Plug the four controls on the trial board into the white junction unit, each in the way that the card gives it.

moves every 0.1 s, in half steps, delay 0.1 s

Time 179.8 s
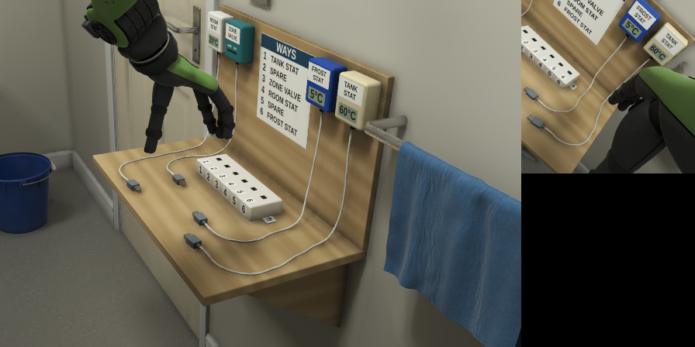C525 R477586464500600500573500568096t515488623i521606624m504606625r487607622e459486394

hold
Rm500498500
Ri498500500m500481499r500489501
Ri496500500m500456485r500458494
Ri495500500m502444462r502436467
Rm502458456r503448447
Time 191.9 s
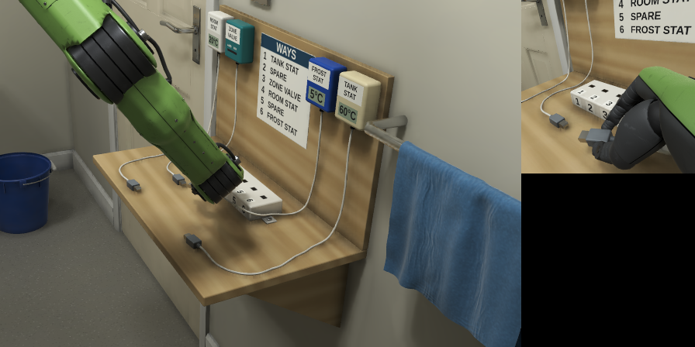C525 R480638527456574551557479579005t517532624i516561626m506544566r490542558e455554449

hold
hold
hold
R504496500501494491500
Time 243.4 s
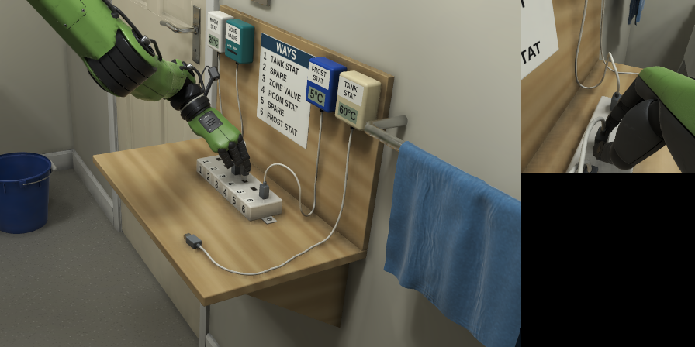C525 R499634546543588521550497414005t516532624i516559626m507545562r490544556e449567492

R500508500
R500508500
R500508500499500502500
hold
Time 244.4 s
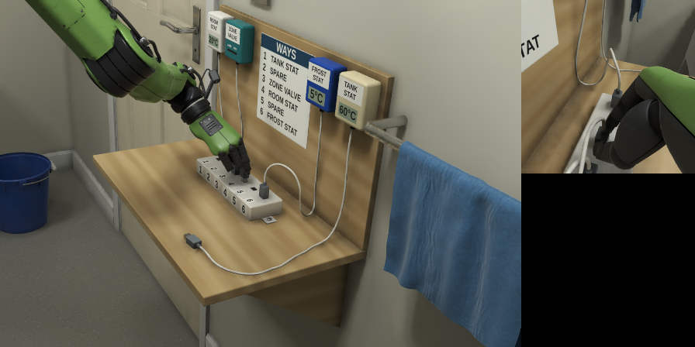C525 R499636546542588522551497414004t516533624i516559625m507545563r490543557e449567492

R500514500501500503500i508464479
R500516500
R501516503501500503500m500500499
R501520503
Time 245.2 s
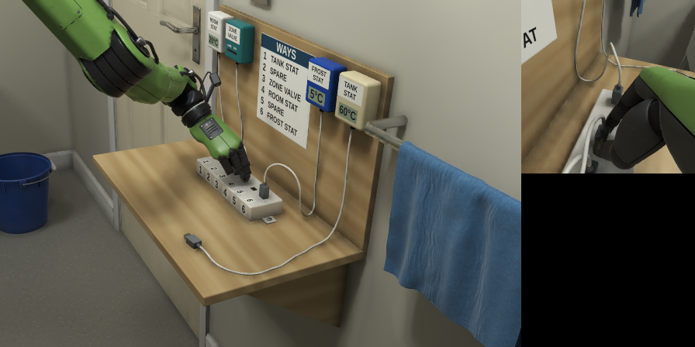C525 R499639546540589523550499414004t517533624i516559625m507545562r490543556e447568493

hold
R499510502
hold
hold
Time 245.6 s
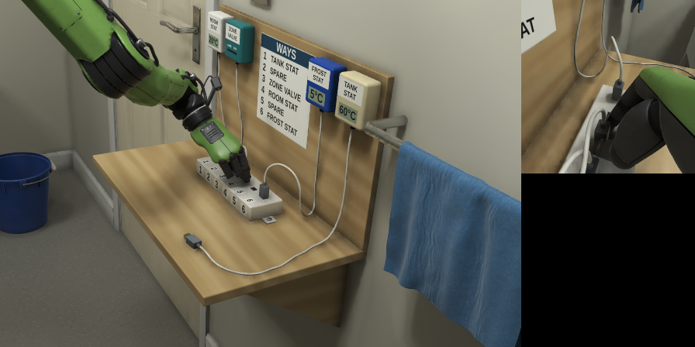C525 R499640546540589523550500414004t517533624i516559625m507545562r490543556e447568494

R499506502t502531486i506468484
R499502502t501514496i503486495
R499500502500500500500t500499500i500501500
R499498502t500498500i499502500
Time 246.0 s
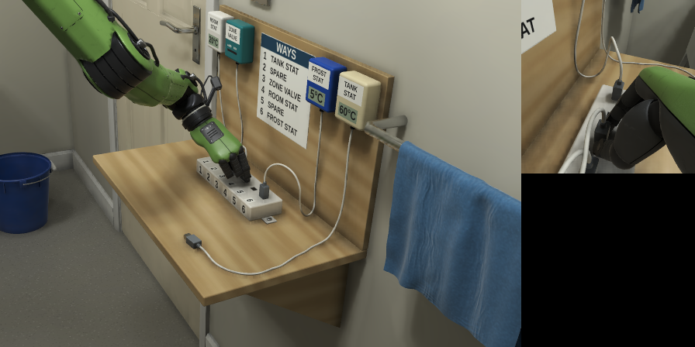C525 R499640546540589523550499414005t517533624i517560626m507545562r490543556e447568493

R499498502t500497500i499502500
R499494502500500500500t500495500i499502500
R500482504499500497500t499492500i499505499m500499504r500499504
R501470505499500495500t499492500r500498506
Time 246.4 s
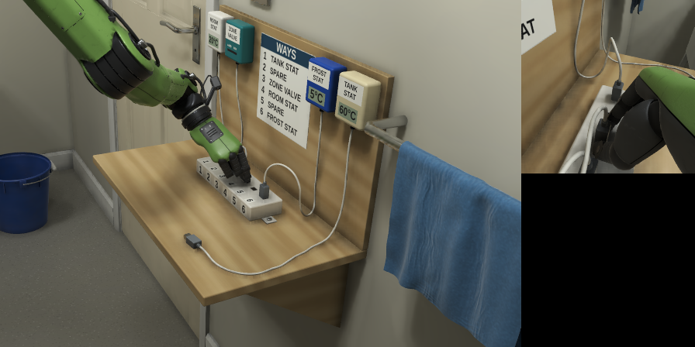C525 R499639546541589522550499414009t517531624i515564626m507545562r490543556e448568493

R501468503499500495500t498493501m500499508r500497507
R502470501501500494500t498495501i500501500m500500505r500499506
R503482499t499500501r500500504
R501494498t500503500m499500502
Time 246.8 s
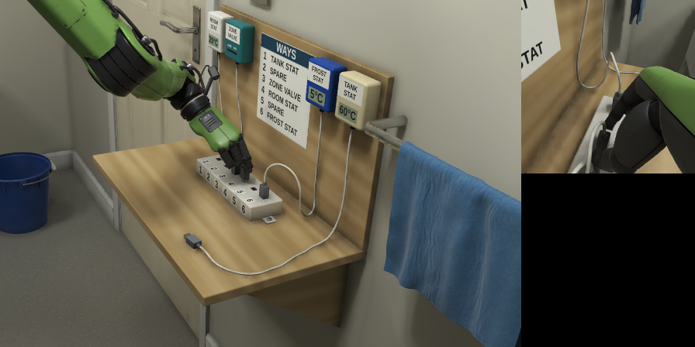C525 R499632547544587523550497414018t515523624i515568625m507543570r490540564e450566491

Rm499500502r500500501
Rr500500501
Rm500500502
Rm500500502
Rm500500502
R501500498m500501502
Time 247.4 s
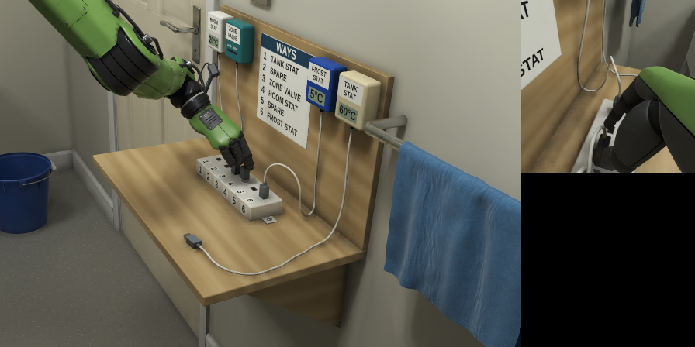C525 R499632546544587523550497414014t515526624i515568625m506543573r490540566e450566491

hold
hold
hold
Rt500505500i500495500
hold
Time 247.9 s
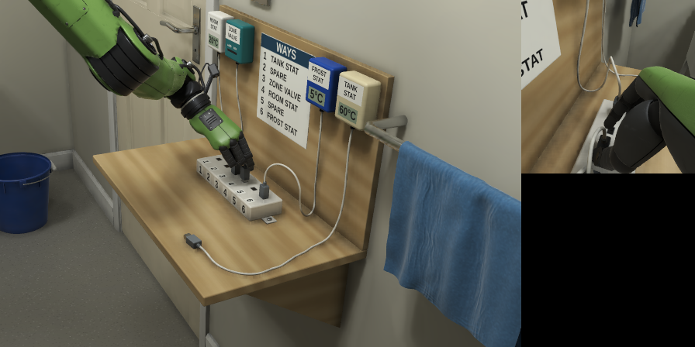C525 R499632546544587523550497414014t515527624i515567625m506544574r490540566e450566491

Ri500495500
Rt500504500i501495500
Rt500504500i501495500
Rt500504500i501495500
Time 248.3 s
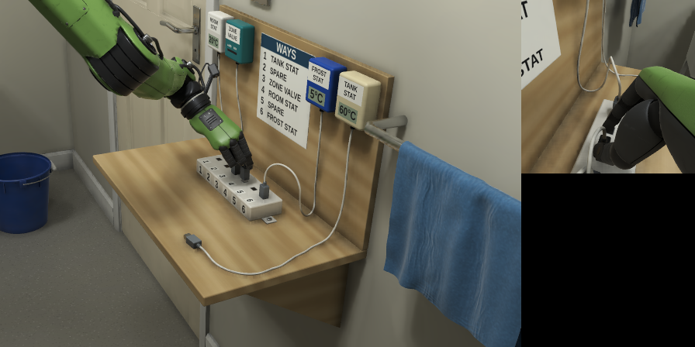C525 R499632546544587523550497414005t515532624i516561625m506544574r490540566e450566491

Rt500504500i500495500
Rt500504500i500495500
Rt499504500i500495500
Rt500505500
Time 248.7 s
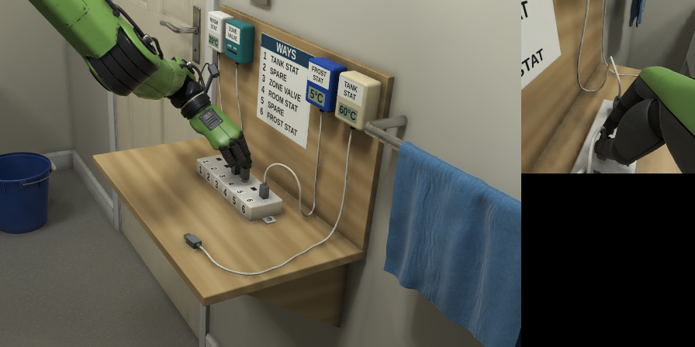C525 R499632546544587523550497414000t515536625i516556626m506544574r490540566e450566491

Rt500506498i501493498m500500499r500500499
Rt501512495i502487494m500500497r500500497
Rt502520492i504479491
Rm500500497r500500497
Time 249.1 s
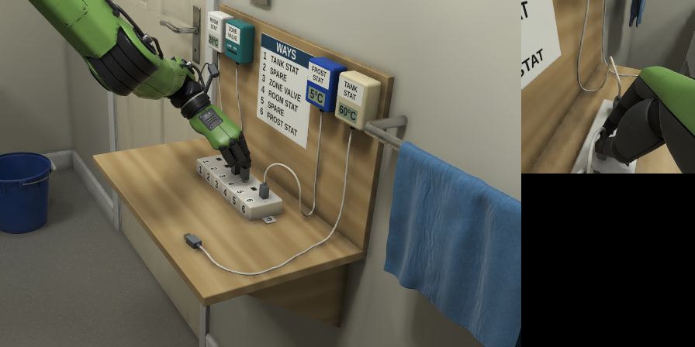C525 R499632546544587523550497414000t515537624i516554625m506544572r490540564e450566491

R498500499m500500497r500500497
R498502499t502520493i504480492m500500497
R500506500m500500497r500500497
R501508498t502521492i504479491m500500497r500501497
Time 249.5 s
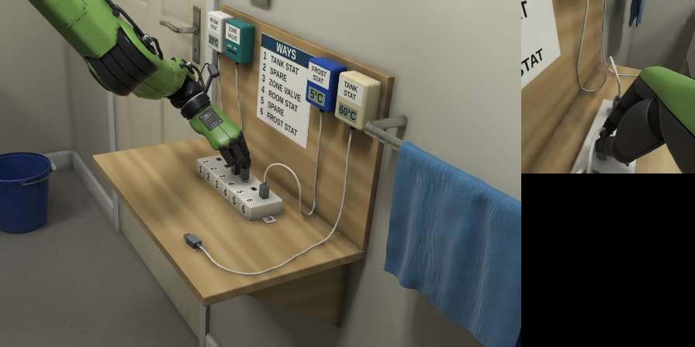C525 R499632546544587523550497414000t515538624i516554626m506544568r490541560e450566491

R501510498m500500497
R502512497m500500497r500501497
R502514497m500500497r500501498
R505516496499500502500
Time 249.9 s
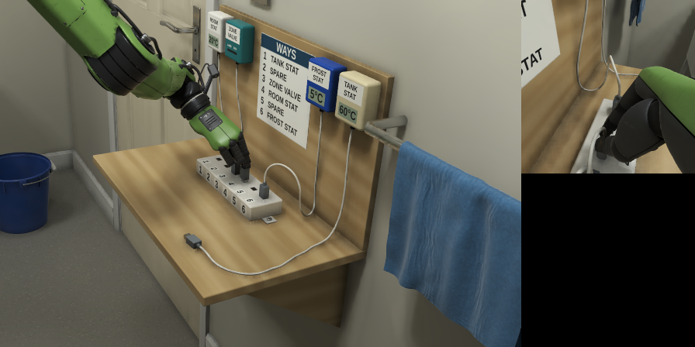C525 R499632546544587523550497414000t516538624i516554626m506544565r490542557e450566491

R504516498
R502516497m500501499r500501499
hold
hold
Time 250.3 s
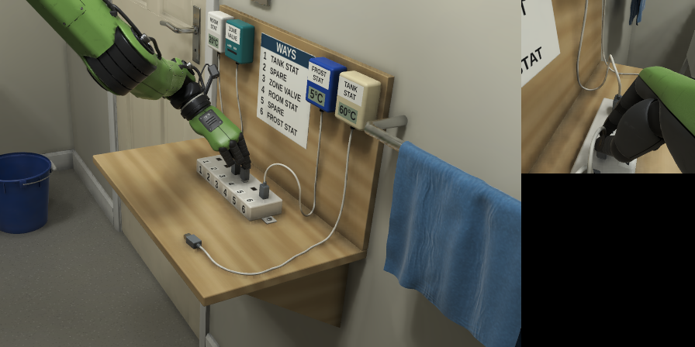C525 R499633546544587523550498414000t516538624i516554626m506545563r490543556e450566491

hold
R506516497
hold
R506518497499500502500
R505520496
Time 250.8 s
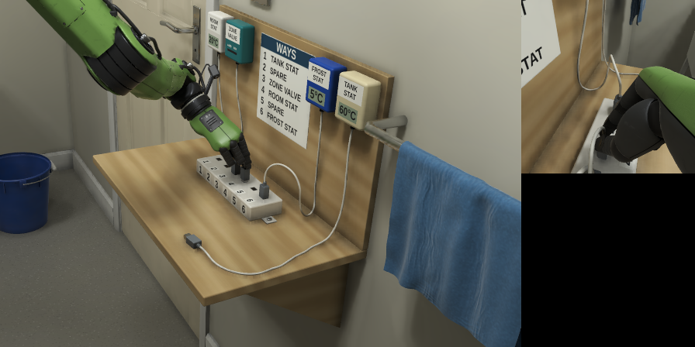C525 R500633546544587523550498414000t516538624i516554626m506545563r490543556e450566492

hold
hold
hold
R501520494
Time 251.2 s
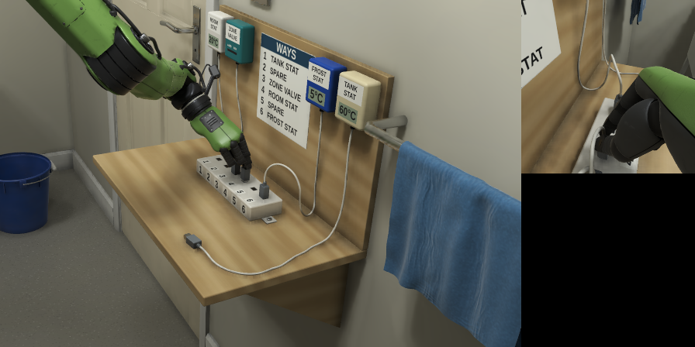C525 R500633546544586524550498413000t517538624i516554626m506545563r490543556e450566492

R501522494498500503500
hold
hold
hold
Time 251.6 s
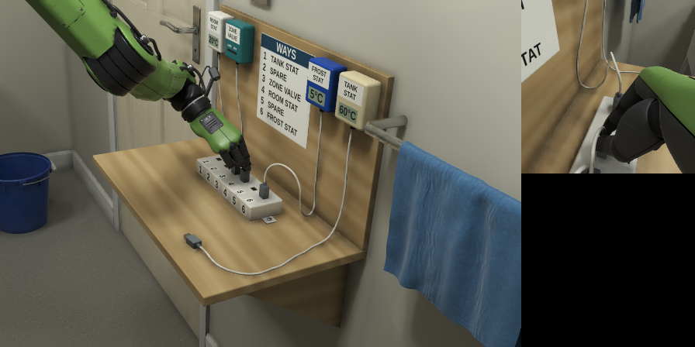C525 R499634546544587523550498414000t517538624i516554626m506545563r490543556e449566492

R502510497
R501506498
R501502498500500500500
R500498500
R500496500
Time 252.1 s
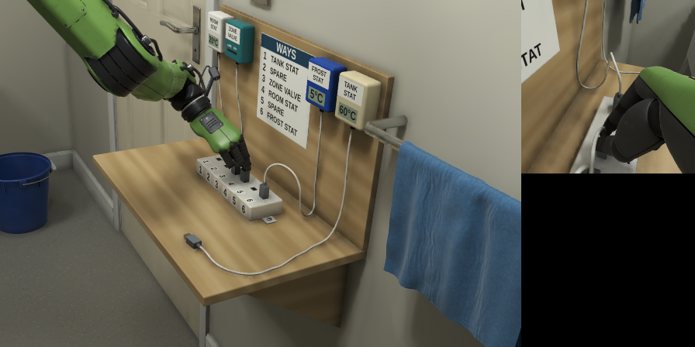C525 R499634546544587523550498413000t516538624i516554626m506545563r490543556e449566491

R499494502
hold
R497498501500500500500
hold
Rt501515495i503484494m500500499
hold
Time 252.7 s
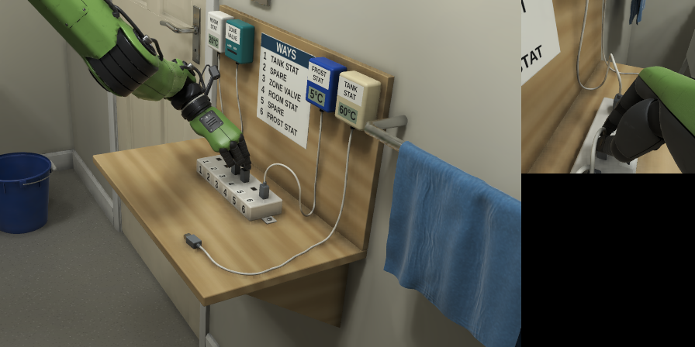C525 R499633546544587523550497413000t515539624i517554626m506545562r490543556e450566491

Rt501509497i502490496m500500502r500499502
R500498500t500497499i499503499m500498507r500499505
Rt500489500i498512499m500499507r500497507
Rt500488500i498513499m500498508r500498507
Rt499489500i498511500m500500505r500499505
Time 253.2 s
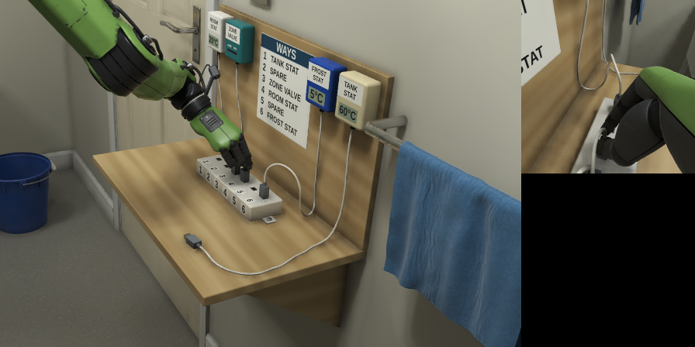C525 R499633546544587523550497413008t515530624i516563625m506544570r490540562e450566491

Rt500496500i499505500m500499503r500500504
Rt500499500i500501500m500500502r500500502
R498500499
R495492497501498498500
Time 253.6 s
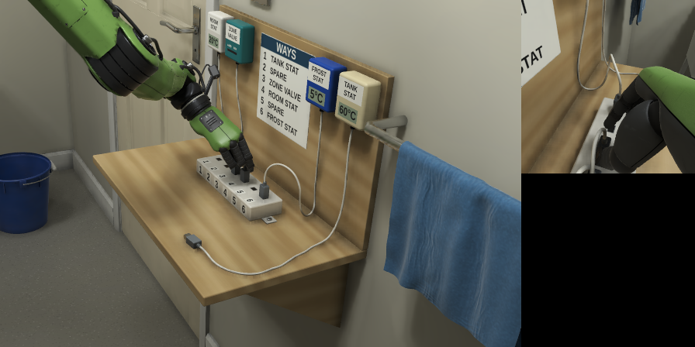C525 R499633546544587523550497413014t515526624i515568625m506543574r490540566e450566491

R491482495500498496500
R491472495500500496500
R490468494501500494500
R484464488502496492500
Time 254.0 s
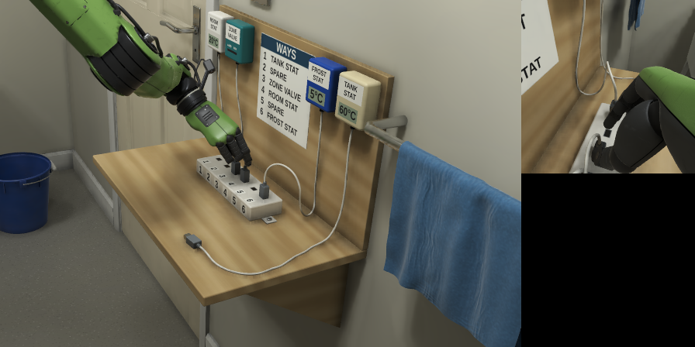C525 R497628545547585524551496414014t515526624i515568625m506543574r490540566e452564488

R478466478502490492500
R474488469501478498500
R473510463500468504500
R474516469500464507500
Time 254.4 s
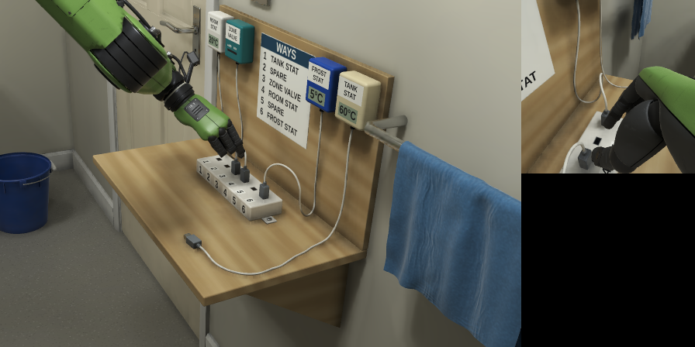C525 R492625539544584532563496423014t515526624i515568625m506543574r490540566e456559476

R477510480502464508500
R478508490501464510500
R479510492501464510500
R480510495501464510500
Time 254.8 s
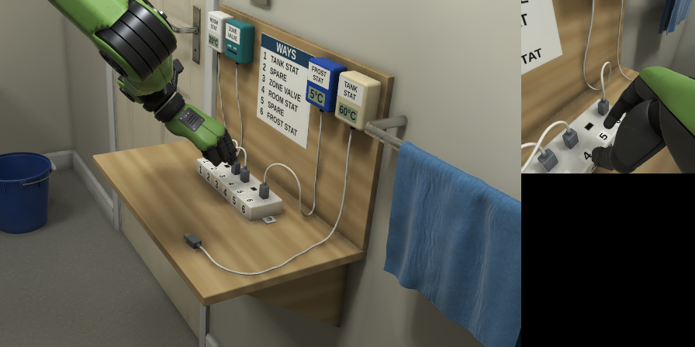C525 R487627536528586543582502443014t515526624i515568625m506543574r490540566e461550468

R480510498502464513500
R481512500502464513500
R483512501500464512500
R485512503499464513500
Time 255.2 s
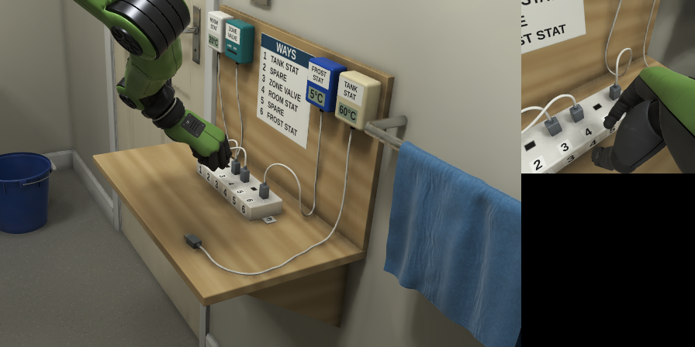C525 R482629537508587548594510467014t515526624i515568625m506543574r490540566e466541465

R485512503501466514500
R487514502501466514500
R489514503499466513500
R490516501501466514500
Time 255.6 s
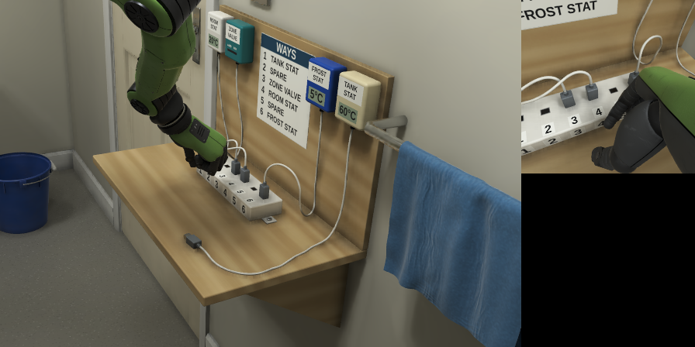C525 R478632537486587548598520492014t515526624i515568625m506543574r490540566e469534466

R490516501501466514500
R491514499503466515500
R495514497505466515500
R496514495506468513500
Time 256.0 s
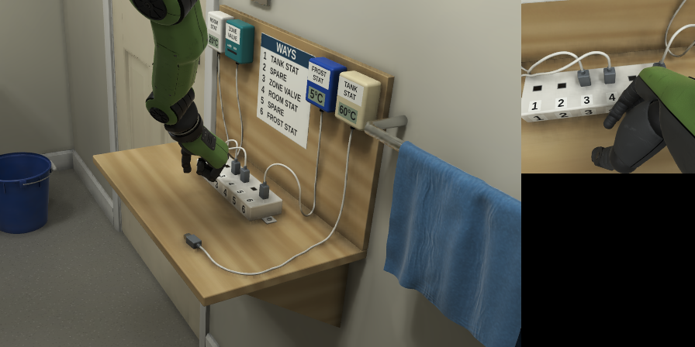C525 R476635537465583543594531517014t515526624i515568625m506543574r490540566e471531467

R496512491506470513500
R497510489509472512500
R499510486512474512500
R500508484513474510500
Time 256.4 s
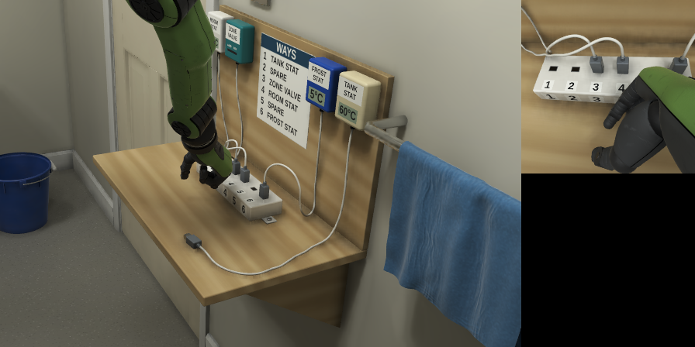C525 R475638534448577539584537539014t515526624i515568625m506543574r490540566e469533465

R501506482515476506500
R504504481518476506500
R506504478520478505500
R507502476521480503500
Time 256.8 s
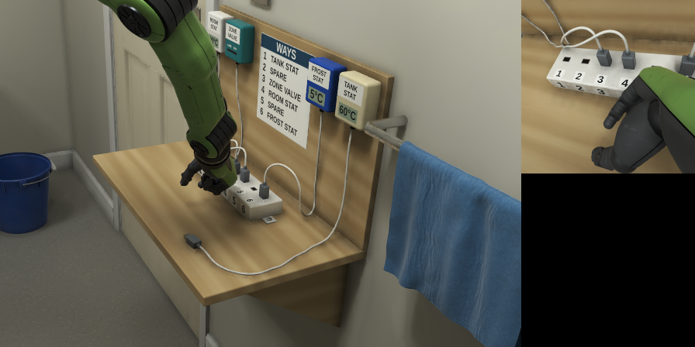C525 R475638530438569538574534558014t515526624i515568625m506543574r490540566e466538462

R508500475521482503500
R509498473522484502500
R509498473524484498500
R507496472525486496500
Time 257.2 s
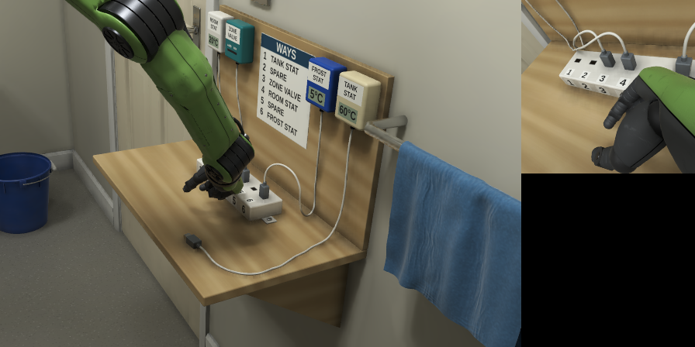C525 R477638524433562540565523572014t515526624i515568625m506543574r490540566e462545461

R507494469525488496500
R506492471524490495500
R504492474522492494500
R503492479516494496500
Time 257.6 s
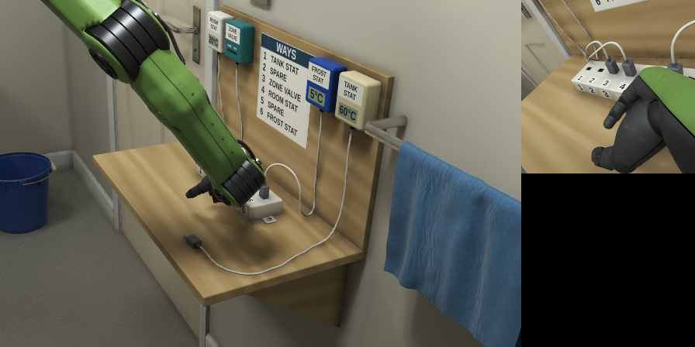C525 R479636518432557546559507580014t515526624i515568625m506543574r490540566e457553463

R501492482514496496500
hold
R498498496
hold
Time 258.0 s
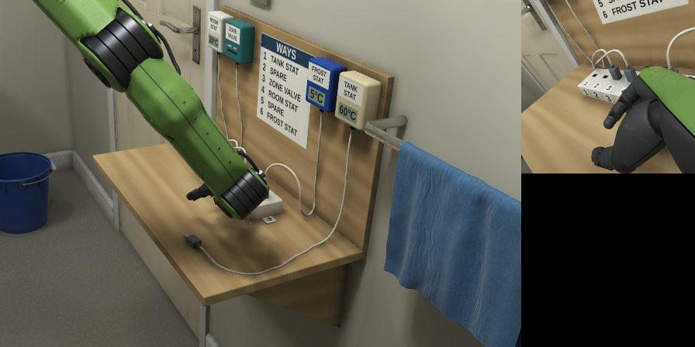C525 R479635516431555548558502582014t515526624i515568625m506543574r490540566e455555464

R500500500500500500500
hold
B500500498
B500500489
B500500472
R499500497 B500500455
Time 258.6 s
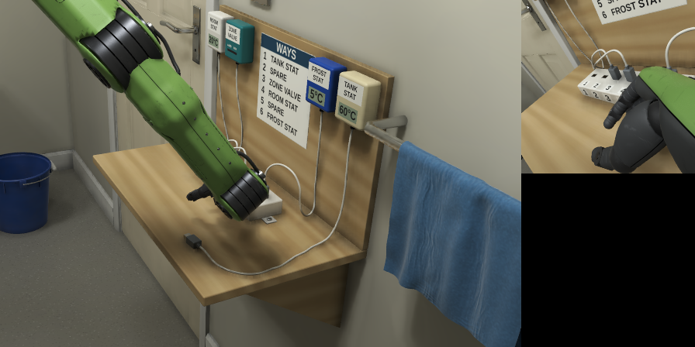C525 R480635514433555549560501580014t515526624i515568625m506543574r490540566e455555460

R500500496 B500500443
R500500496 B500500441
B500500447
B500500460
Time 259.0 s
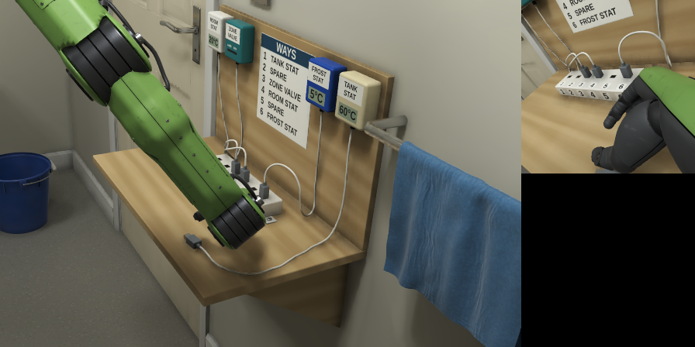C525 R486635491442555560572501569014t515526624i515568625m506543574r490540566e452555443

B500500479
R500498504
hold
hold
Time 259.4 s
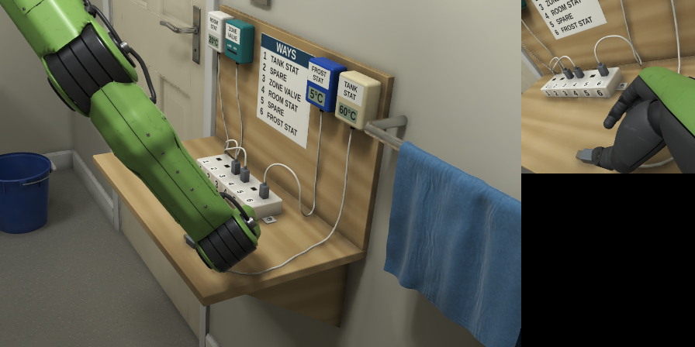C525 R487635484445555563576501565014t515526624i515568625m506543574r490540566e451555439

hold
hold
R489516514497502498500
R477532531496502495500
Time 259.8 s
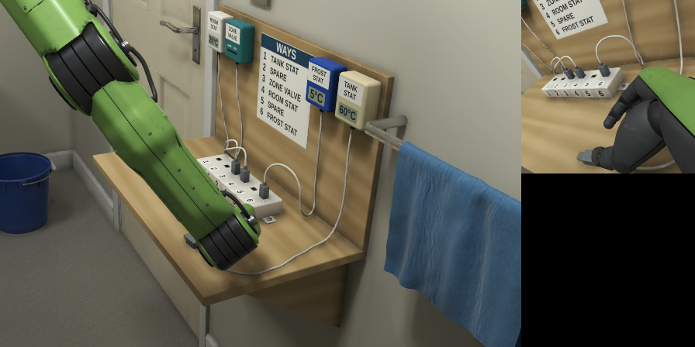C525 R487636484445555563576502565014t515526624i515568625m506543574r490540566e451555439

R472536532494502494500
R477534528492504493500
R482530522492504493500
R488524516492502493500
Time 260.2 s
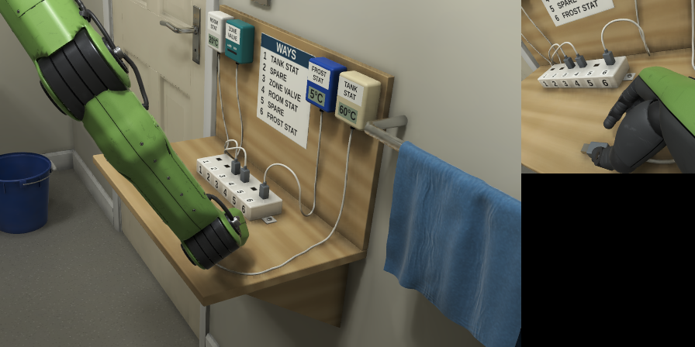C525 R481643491449561561577501563014t515526624i515568625m506543574r490540566e448557438

R492520509492502493500
R495518504494502494500
R496514502496502495500
R499510502498502496500
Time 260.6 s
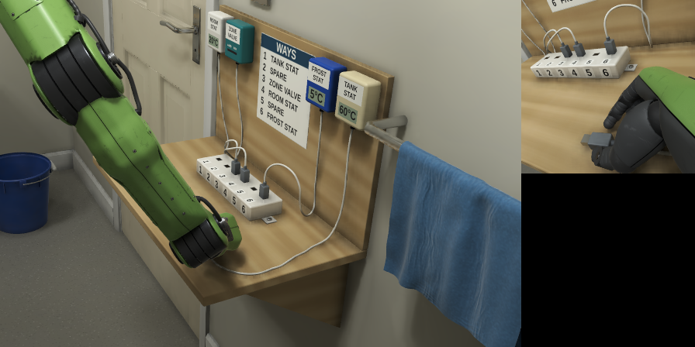C525 R480648493453566559579501562014t515526624i515568625m506543574r490540566e446558438

hold
hold
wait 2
Rt499504500i499497500
Rt500505500i500497500
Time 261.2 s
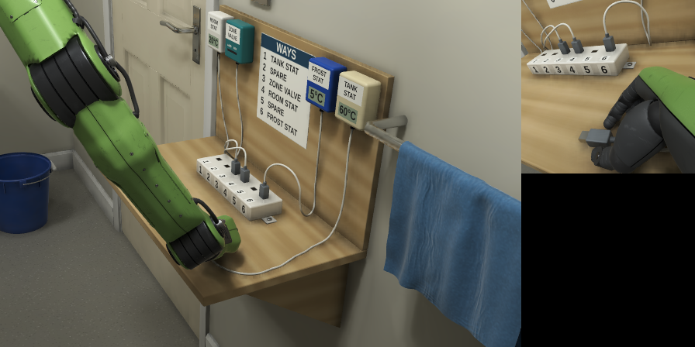C525 R480649493454567559579500561013t515527624i515567625m506543574r490540566e446559438

Ri500496500
Rt499504500i500496500
Rt499504500i500496500
Rt499504500i500496500
